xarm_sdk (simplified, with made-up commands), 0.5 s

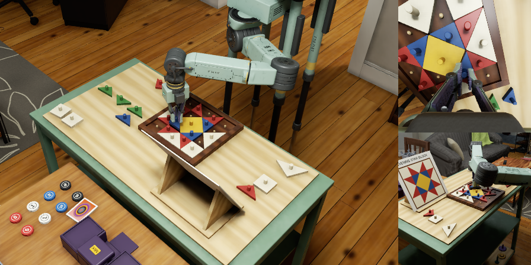R 641 34 896, 0 0 -100, 92 -39 0, 10. Base. Camera 1541 945 2038, -54 -48 -69, -68 73 3
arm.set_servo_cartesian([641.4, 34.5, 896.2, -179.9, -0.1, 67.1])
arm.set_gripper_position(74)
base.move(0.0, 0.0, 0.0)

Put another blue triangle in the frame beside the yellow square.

arm.set_servo_cartesian([641.6, 34.5, 885.3, -179.9, -0.1, 68.6])
arm.set_gripper_position(51)
base.move(-0.1, 0.0, 0.0)
